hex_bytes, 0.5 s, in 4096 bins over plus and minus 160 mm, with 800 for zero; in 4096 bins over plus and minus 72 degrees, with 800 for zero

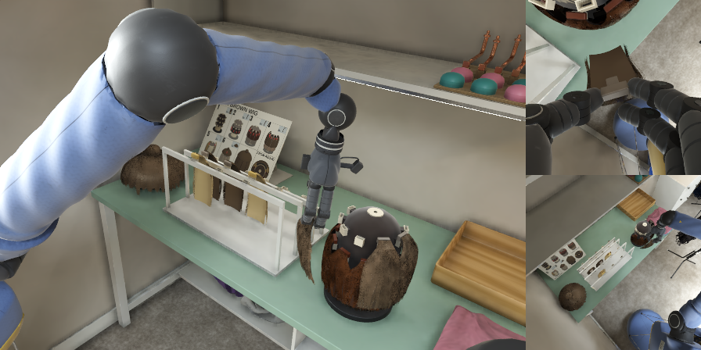R 141 536 814, -9 99 5, -4 5 -100, 20, tips 0 -22 176, 15 24 178, -15 17 176. Base. Camera 850, 2 47 88, 100 -5 0

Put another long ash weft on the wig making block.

A92A847F2754816526F76800800800800800800800800800800800800
